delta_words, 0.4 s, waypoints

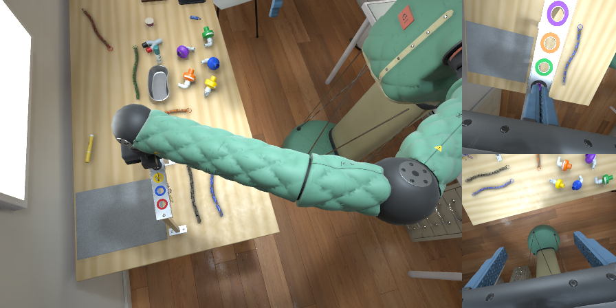R 132 476 639, 0 100 0, -22 0 98, 110. L -152 696 253, 1 100 0, 97 -1 23, 2. Camera 1069, 7 92 38, 100 -8 0

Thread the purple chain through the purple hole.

R right 0 L up 8 close 2
